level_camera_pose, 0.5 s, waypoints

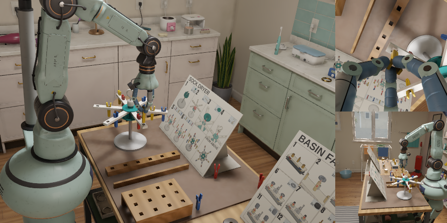R -54 648 1202, -2 100 -10, -43 8 90, 6, tips 0 -11 146, 10 5 147, -9 5 147. Base. Camera 910, 3 48 88, 100 -6 0
R487662551498600490457508590006t500500500i500500500m500500500 B500500500

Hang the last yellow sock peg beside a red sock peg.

R487664550499600491456508589000t500503499i494497497m506497497
